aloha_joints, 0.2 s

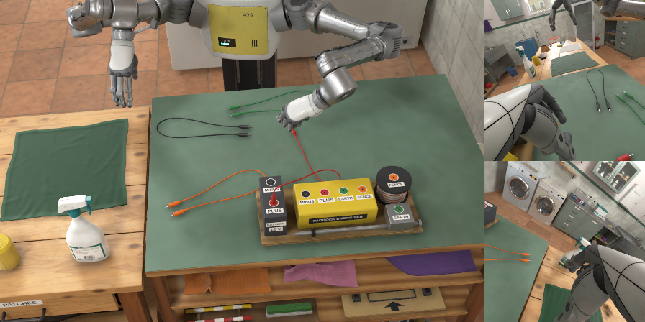R joints 94 64 -46 81 -103 97 -145, 661 -236 296, 0 0 -100, 100 0 0, 104, tips 9 -10 133, 25 112 135, 7 113 135, -11 113 131. L joints 86 70 -60 88 132 -80 -17, 622 241 168, -33 -13 -94, -42 91 2, 8, tips 17 -33 122, 19 -68 124, 7 -47 80, -11 -43 72. Torso joints 560. Base. Camera 1938 322 1459, -66 -12 -74, -14 99 -4
[1.498, 1.221, -1.039, 1.535, 2.304, -1.399, -0.300, 0.07, 0.017, -0.033, 0.122, 0.019, -0.068, 0.124, 0.007, -0.047, 0.080, -0.011, -0.043, 0.072, 1.640, 1.111, -0.798, 1.415, -1.804, 1.694, -2.525, 1.00, 0.009, -0.010, 0.133, 0.025, 0.112, 0.135, 0.007, 0.113, 0.135, -0.011, 0.113, 0.131, 0.560, 0.000, 0.000, 0.000]

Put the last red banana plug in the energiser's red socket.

[1.433, 1.251, -1.023, 1.534, 2.443, -1.449, -0.285, 0.08, 0.017, -0.033, 0.122, 0.018, -0.068, 0.124, 0.007, -0.047, 0.080, -0.011, -0.044, 0.071, 1.640, 1.111, -0.798, 1.414, -1.804, 1.695, -2.526, 1.00, 0.009, -0.010, 0.133, 0.025, 0.112, 0.135, 0.007, 0.113, 0.135, -0.011, 0.113, 0.131, 0.559, 0.000, 0.000, 0.000]
